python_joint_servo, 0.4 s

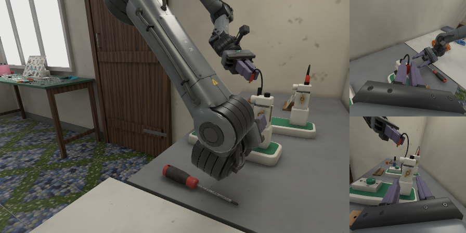R joints 39 13 -76 14 -57 80 144, 451 -100 939, 13 99 1, 93 -12 36, 44. L joints 31 48 -90 113 20 -18 -138, 416 30 1045, 62 -68 -40, -74 -67 -1, 13. Torso joints 641. Base. Camera 530 -627 1127, -48 82 -32, 87 50 -2
right.servo_j([0.679, 0.232, -1.320, 0.250, -1.002, 1.402, 2.505])
right.gripper.move(0.044)
left.servo_j([0.549, 0.842, -1.574, 1.964, 0.346, -0.308, -2.416])
left.gripper.move(0.013)
torso.move(0.641)
base.move(0.000, 0.000, 0.000)

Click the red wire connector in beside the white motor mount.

right.servo_j([0.679, 0.232, -1.320, 0.250, -1.001, 1.403, 2.506])
left.servo_j([0.423, 0.670, -1.545, 1.729, 0.658, -0.057, -2.492])
left.gripper.move(0.000)
